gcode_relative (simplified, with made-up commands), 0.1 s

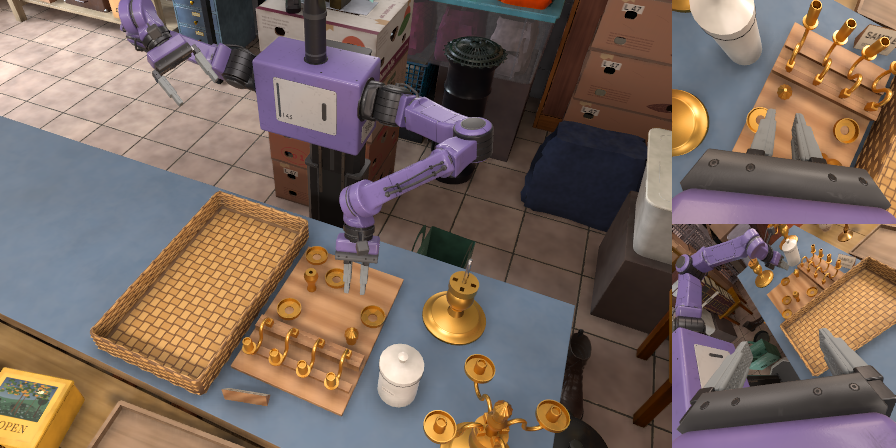R 399 -153 434, 17 74 -66, 88 -41 -24, 94. L 588 349 144, 43 14 -89, 27 -96 -2, 25. Base. Camera 1272 596 1101, -64 -28 -72, -40 92 1

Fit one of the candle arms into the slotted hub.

T2 G91 G1 X18.3 Y-15.2 Z-4.1 A-0.2 B1.6 C-2.5 S19.4
